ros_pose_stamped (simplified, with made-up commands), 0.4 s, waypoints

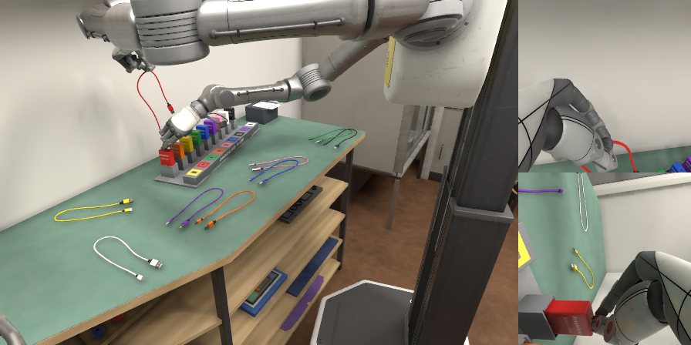R 783 38 940, 72 15 -67, -7 99 15, 0, tips 17 41 133, 18 56 135, 7 48 68, -11 47 60. L 790 45 1184, -7 -57 -82, -99 12 0, 0, tips 19 -48 123, 19 -58 125, 7 -48 68, -11 -47 60. Base. Camera 127 865 1373, 33 -82 -48, -94 -35 -4
right_pose: {position: {x: 0.7834, y: 0.0380, z: 0.9403}, orientation: {x: -0.002, y: 0.914, z: 0.083, w: 0.397}}
right_gripper: {position: 0.0000}
right_thumb: {thumb_x: 0.0171, thumb_y: 0.0415, thumb_z: 0.1333}
right_index: {index_x: 0.0179, index_y: 0.0563, index_z: 0.1353}
right_middle: {middle_x: 0.0069, middle_y: 0.0484, middle_z: 0.0678}
right_ring: {ring_x: -0.0110, ring_y: 0.0465, ring_z: 0.0600}
left_pose: {position: {x: 0.7899, y: 0.0449, z: 1.1836}, orientation: {x: 0.634, y: -0.712, z: 0.200, w: 0.226}}
left_gripper: {position: 0.0000}
left_thumb: {thumb_x: 0.0191, thumb_y: -0.0479, thumb_z: 0.1234}
left_index: {index_x: 0.0194, index_y: -0.0584, index_z: 0.1246}
left_middle: {middle_x: 0.0073, middle_y: -0.0482, middle_z: 0.0680}
left_ring: {ring_x: -0.0111, ring_y: -0.0470, ring_z: 0.0601}
base: {forward: 0.0000, left: 0.0000, turn_left: 0.000}

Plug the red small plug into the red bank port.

right_pose: {position: {x: 0.7831, y: 0.0380, z: 0.9338}, orientation: {x: -0.012, y: 0.913, z: 0.079, w: 0.400}}
right_thumb: {thumb_x: 0.0218, thumb_y: 0.0764, thumb_z: 0.1147}
right_index: {index_x: 0.0259, index_y: 0.0203, index_z: 0.1133}
right_middle: {middle_x: 0.0068, middle_y: 0.0478, middle_z: 0.0680}
right_ring: {ring_x: -0.0110, ring_y: 0.0464, ring_z: 0.0603}
left_pose: {position: {x: 0.7904, y: 0.0447, z: 1.1836}, orientation: {x: 0.635, y: -0.711, z: 0.199, w: 0.229}}
left_thumb: {thumb_x: 0.0241, thumb_y: -0.0799, thumb_z: 0.1015}
left_index: {index_x: 0.0263, index_y: -0.0290, index_z: 0.1021}
left_middle: {middle_x: 0.0073, middle_y: -0.0480, middle_z: 0.0678}
left_ring: {ring_x: -0.0111, ring_y: -0.0471, ring_z: 0.0602}
base: {forward: -0.0004, left: -0.0001, turn_left: 0.000}
